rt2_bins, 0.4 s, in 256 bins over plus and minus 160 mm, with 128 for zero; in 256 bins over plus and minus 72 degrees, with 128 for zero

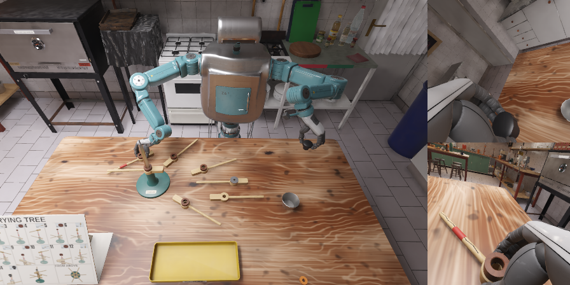R 465 -481 19, 40 -22 -89, -45 -89 1, 40, tips 14 18 125, 21 73 125, 4 73 125. L 529 335 292, 0 0 -100, -50 -87 0, 33, tips 15 -22 124, 21 -71 125, 4 -68 125. Base. Camera 1215 3 979, -68 -7 -73, -11 99 0

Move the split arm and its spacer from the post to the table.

0 128 128 132 135 141 128 113 128 123 128 128 132 128 128 134 128 128 128 128 128 128 128 209 128 128 128 128 128 128 128 128 128 128 128 128
